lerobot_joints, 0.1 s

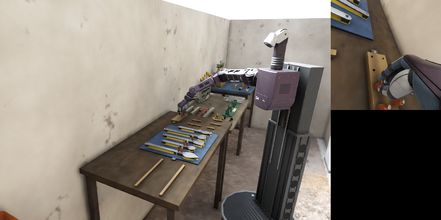R joints 59 81 -89 74 120 -27 -39, 447 -498 867, 0 0 -100, 98 19 0, 3, tips 12 31 104, 21 47 105, 5 46 105, -9 34 53, -18 33 48. Torso joints 703. Base. Camera 922 1104 1462, -20 -93 -32, -98 20 1
{"j1.pos": 59.2, "j2.pos": 81.2, "j3.pos": -89.4, "j4.pos": 73.7, "j5.pos": 120.1, "j6.pos": -27.2, "j7.pos": -39.2, "grip.pos": 4, "thumb_x.pos": 12.2, "thumb_y.pos": 30.7, "thumb_z.pos": 103.7, "index_x.pos": 20.8, "index_y.pos": 47.4, "index_z.pos": 105.3, "middle_x.pos": 4.8, "middle_y.pos": 45.7, "middle_z.pos": 104.8, "ring_x.pos": -8.5, "ring_y.pos": 33.5, "ring_z.pos": 53.1, "little_x.pos": -17.9, "little_y.pos": 33.1, "little_z.pos": 47.8, "t1.pos": 703.0, "forward.pos": 0.0, "left.pos": 0.0, "turn_left.pos": 0.0}

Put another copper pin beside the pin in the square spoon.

{"j1.pos": 62.8, "j2.pos": 83.7, "j3.pos": -88.9, "j4.pos": 78.4, "j5.pos": 112.5, "j6.pos": -29.9, "j7.pos": -31.2, "grip.pos": 0, "thumb_x.pos": 13.8, "thumb_y.pos": 41.1, "thumb_z.pos": 100.0, "index_x.pos": 19.1, "index_y.pos": 40.9, "index_z.pos": 102.9, "middle_x.pos": 4.6, "middle_y.pos": 41.8, "middle_z.pos": 103.0, "ring_x.pos": -8.5, "ring_y.pos": 33.5, "ring_z.pos": 51.4, "little_x.pos": -16.9, "little_y.pos": 33.1, "little_z.pos": 46.2, "t1.pos": 703.0, "forward.pos": 0.0, "left.pos": 0.0, "turn_left.pos": 0.0}
